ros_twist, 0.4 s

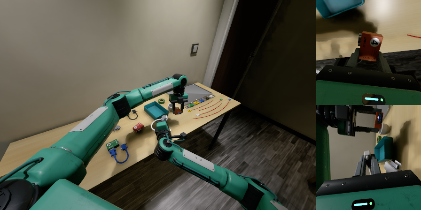R 588 150 149, 95 28 -12, -2 -34 -94, 14. L 713 95 123, -17 -10 -98, 51 -86 0, 44. Camera 139 30 598, 75 27 -60, 34 -94 0

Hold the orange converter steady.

right_twist: {linear: {x: 0.092, y: -0.022, z: 0.009}, angular: {x: -0.08, y: -0.14, z: -0.28}}
right_gripper: {position: 0.000}
left_twist: {linear: {x: 0.045, y: 0.011, z: 0.053}, angular: {x: -0.18, y: 0.16, z: 1.04}}
left_gripper: {position: 0.031}
